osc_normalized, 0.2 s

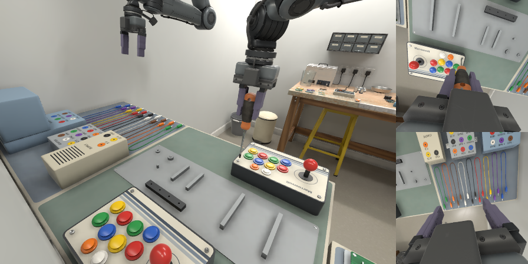R 275 -290 325, 17 0 -99, 0 -100 0, 94. L 307 241 221, 5 -1 -100, 7 -100 1, 32. Base. Camera 753 401 400, -71 -52 -48, -60 80 4

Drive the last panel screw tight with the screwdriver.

[0.000, 0.000, 0.000, 0.000, 0.000, 0.000, -1.00, -0.001, -0.031, -0.016, 0.001, -0.003, 0.079, 0.50, 0.000, 0.000, 0.000]
